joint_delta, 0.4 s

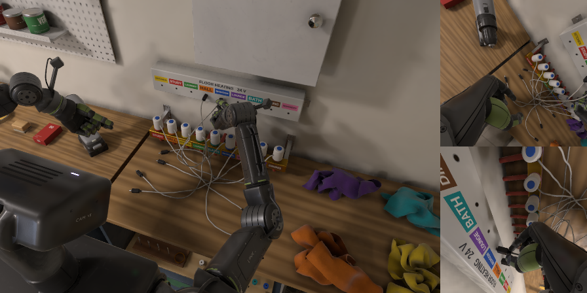R joints 69 14 -36 72 54 -74 169, 703 -35 247, 71 70 -4, 2 -7 -100, 0, tips 15 35 124, 16 57 126, 6 43 74, -10 40 66, -21 39 59. L joints 142 72 -119 116 113 -68 130, 441 220 298, 24 -86 -44, -37 -50 78, 16, tips 15 -25 124, 15 -68 125, 7 -44 74, -10 -40 66, -21 -39 59. Torso joints 425. Base. Camera -59 -299 875, 66 22 -72, 33 -94 1

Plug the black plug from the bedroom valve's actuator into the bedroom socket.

R504499501488503502492499t500503500i500494499m500500500r500500500l499500500 L499499500499500501499499t500500500i500500500m500500500r500500499l500500500 B500500500
